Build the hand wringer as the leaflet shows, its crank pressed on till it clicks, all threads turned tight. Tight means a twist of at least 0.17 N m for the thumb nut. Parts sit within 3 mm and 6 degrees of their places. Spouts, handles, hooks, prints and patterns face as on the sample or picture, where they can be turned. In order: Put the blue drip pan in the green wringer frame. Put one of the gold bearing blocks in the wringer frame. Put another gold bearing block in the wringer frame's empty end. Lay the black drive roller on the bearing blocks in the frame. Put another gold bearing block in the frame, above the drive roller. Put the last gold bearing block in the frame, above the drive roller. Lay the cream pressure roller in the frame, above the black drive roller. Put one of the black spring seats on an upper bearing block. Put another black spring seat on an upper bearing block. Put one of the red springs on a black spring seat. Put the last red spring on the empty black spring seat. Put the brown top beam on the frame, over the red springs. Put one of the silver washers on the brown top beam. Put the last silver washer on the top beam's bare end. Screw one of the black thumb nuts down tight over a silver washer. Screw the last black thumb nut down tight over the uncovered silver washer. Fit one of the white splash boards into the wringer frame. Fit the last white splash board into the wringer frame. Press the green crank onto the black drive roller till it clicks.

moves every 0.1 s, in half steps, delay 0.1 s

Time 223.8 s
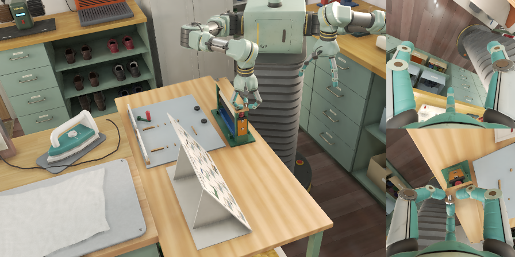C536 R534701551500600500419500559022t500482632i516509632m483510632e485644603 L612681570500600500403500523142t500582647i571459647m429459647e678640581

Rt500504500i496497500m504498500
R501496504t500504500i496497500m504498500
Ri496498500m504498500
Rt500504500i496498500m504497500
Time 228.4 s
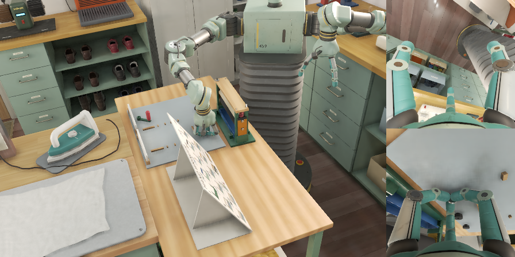C536 R494742565506597523419491558004t500490632i508504632m491505632e465666616 L611681570500600500403500523142t500582647i571459647m429459647e678640581

Rt500499500i501500500m499500500
Rt500497500i502501500m498501500
Rt500496500i503502500m497502499
Rt500495500i504503500m496502500
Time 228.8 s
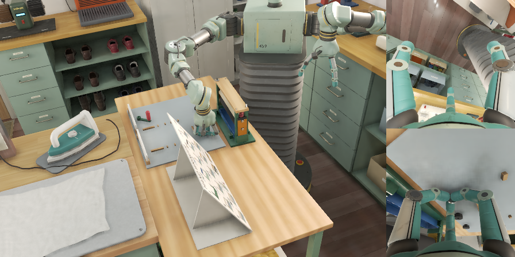C536 R494742565506597523419491557007t500488632i509505632m489505632e465666616 L611681570500600500403500523142t500582647i571459647m429459647e678640581

Rt500493500i508505500m494504500
hold
hold
Rt500498501
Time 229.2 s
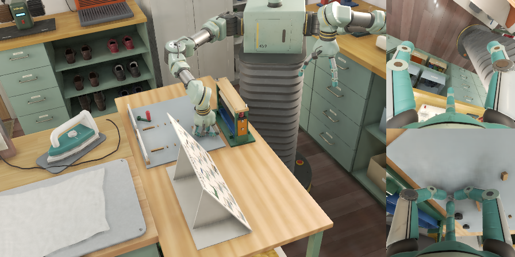C536 R494742565506597523419491557021t500481632i516509632m484509632e465666616 L611681570500600500403500523142t500582647i571459647m429459647e678640581

hold
hold
hold
hold
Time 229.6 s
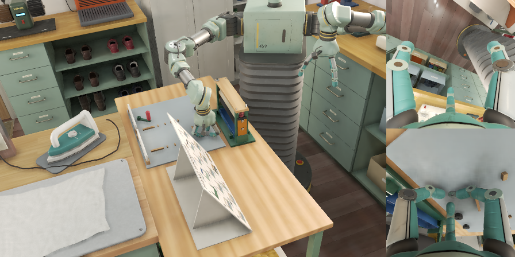C536 R494742565506597523419491557024t500480633i517510632m483510632e465666616 L611681570500600500403500523142t500582647i571459647m429459647e678640581

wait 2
R499494502493500502500
R499492504484500504500
R498488506476500506500
R498486506469500508500
R497488503471500506500
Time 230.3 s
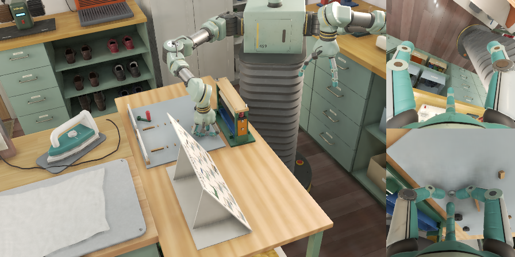C536 R493741565503599514419494558024t500480633i517510632m483510632e460665620 L611681570500600500403500523142t500582647i571459647m429459647e678640581

R498490501478500504500
R498494501487500503500
hold
R499498502496500501500
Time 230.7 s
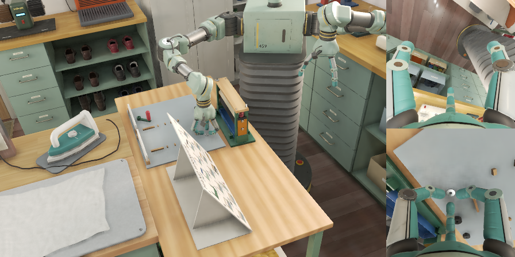C536 R493739565501600501419500559024t500480633i517510632m483510632e457665624 L611681570500600500403500523142t500582647i571459647m429459647e678640581

hold
hold
hold
R501506502
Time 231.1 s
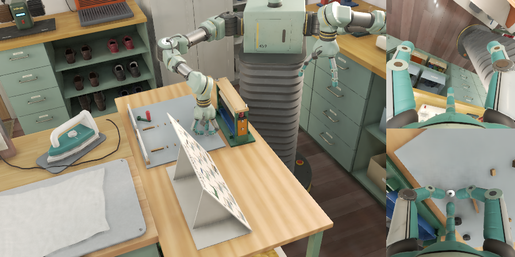C536 R492740565500600500419500559024t500480633i517510632m483510632e457665624 L611681570500600500403500523142t500582647i571459647m429459647e678640581

R501516502
R502520501
R500514500
hold
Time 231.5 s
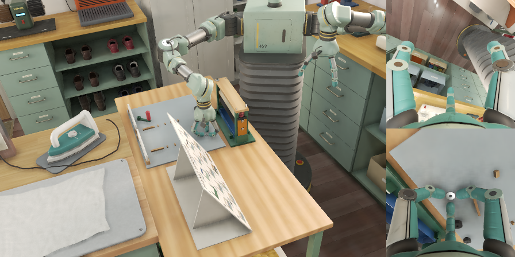C536 R493743565500600500419500559024t500480633i517510632m483510632e457667624 L611681570500600500403500523142t500582647i571459647m429459647e678640581

hold
hold
Rt500506500i496498500m504498500
hold
hold
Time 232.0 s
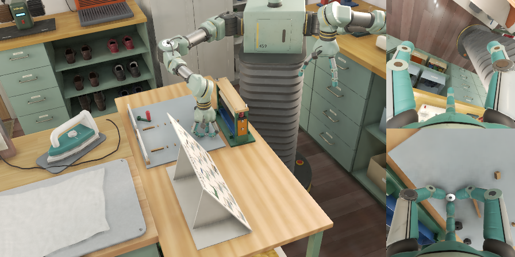C536 R492743565500600500419500559018t500484633i515509632m485508632e457667624 L611681570500600500403500523142t500582647i571459647m429459647e678640581

Rt500504500i496498500m504498500
Rt500504500i496498500m504498500
Rt500499500i496498500m500500501
Rt500500499i499499499m501499499
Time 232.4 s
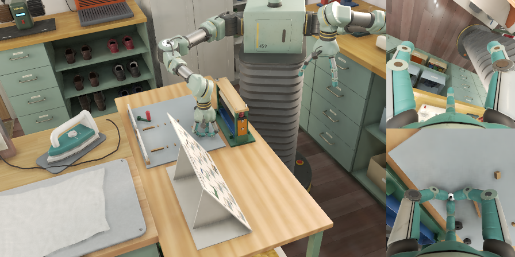C536 R492743565500600500419500559013t500486633i512507633m487507633e457667624 L611681570500600500403500523142t500582647i571459647m429459647e678640581

Rt500502498i496498497m504497497
Rt500503498i496498497m505497497
R501500502m504498497
Rm505497497
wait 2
R501490502
R501476502
R501452502498502499500
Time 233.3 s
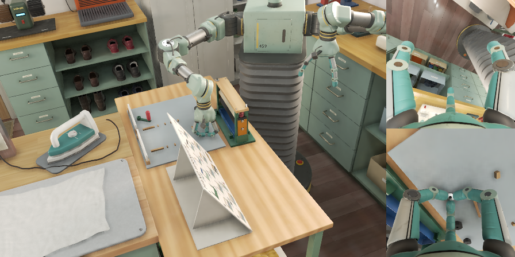C536 R492742565500600500419500559013t500486632i512507632m487507633e457667624 L611681570500600500403500523142t500582647i571459647m429459647e678640581

R499428502498506501500
R499400502498516501500
R501380502500526500500
R508368500500534500500
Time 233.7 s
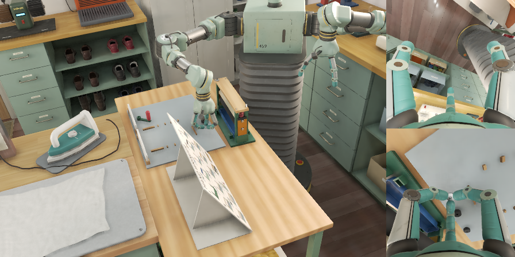C536 R492727565500600499424501565013t500486632i512507632m487507633e456658626 L611681570500600500403500523142t500582647i571459647m429459647e678640581

R518366497502538501500
R538374490502538501500
R561386482500538500500
R588410475500536500500
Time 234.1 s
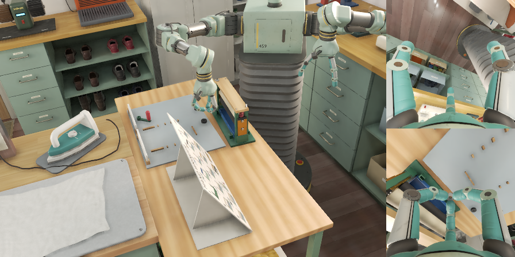C536 R498705563500600499440500580013t500486632i512507632m487507633e460647623 L611681570500600500403500523142t500582647i571459647m429459647e678640581

R607434468500536500500
R621460463500536500500
R623478462500536500500e590500426
R613488468500532500500
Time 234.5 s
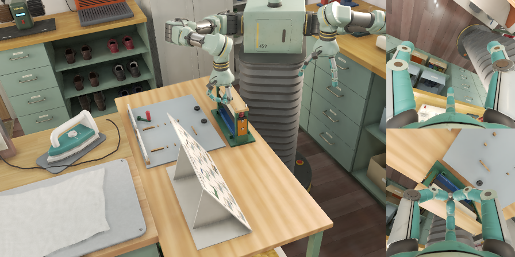C536 R517696557500600499459500591013t500486632i512507632m487507633e473642612 L611681570500600500403500523142t500582647i571459647m429459647e678640581

R594494475500528500500
R569494482500520500500
R549496487498516499500
R529496492
